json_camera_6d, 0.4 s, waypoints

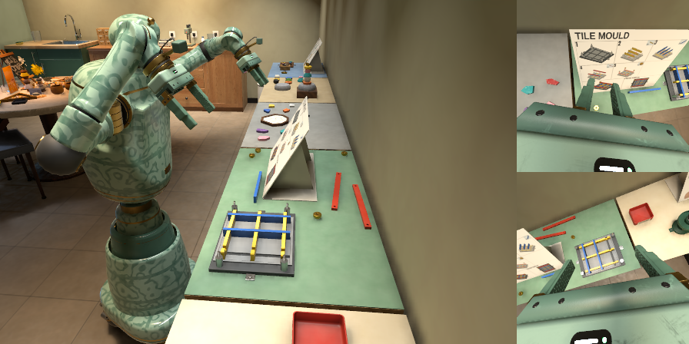R -135 -134 824, 64 73 22, -22 45 -87, 110. L 21 -364 1429, 60 79 11, -40 42 -81, 30. Base. Camera 652, -2 -89 -45
{"right": {"position": [-0.135, -0.134, 0.824], "rotation": [0.733, -0.510, -0.450, -0.220, 0.448, -0.866], "gripper": 0.110}, "left": {"position": [0.021, -0.364, 1.429], "rotation": [0.689, -0.447, -0.570, -0.399, 0.423, -0.814], "gripper": 0.030}, "base": [0.000, 0.000, 0.000]}

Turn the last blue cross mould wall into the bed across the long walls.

{"right": {"position": [-0.133, -0.131, 0.833], "rotation": [0.740, -0.519, -0.427, -0.195, 0.441, -0.876], "gripper": 0.110}, "left": {"position": [0.021, -0.364, 1.430], "rotation": [0.689, -0.448, -0.570, -0.399, 0.422, -0.814], "gripper": 0.030}, "base": [0.000, 0.000, 0.000]}
